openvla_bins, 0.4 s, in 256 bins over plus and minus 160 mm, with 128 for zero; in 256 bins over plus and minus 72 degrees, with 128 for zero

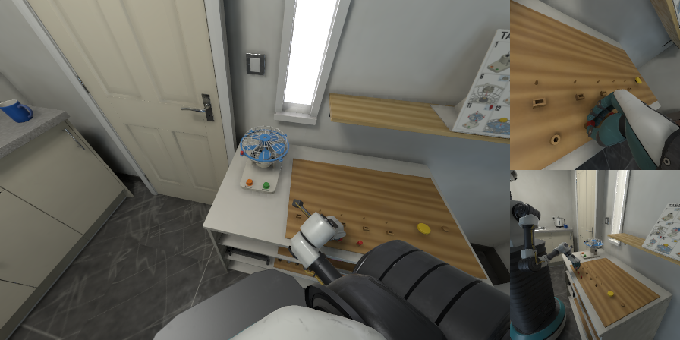R 252 240 686, 0 67 74, 85 -39 36, 5, tips 15 34 124, 24 55 126, 6 53 125, -10 42 57, -22 41 52. Base. Head -26 47. Camera 705, 0 -67 -74

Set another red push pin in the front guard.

128 109 108 128 128 128 0 128 128 128 128 128 128 128 128 128 128 129 127 128 128 127 128 128 128 128 128
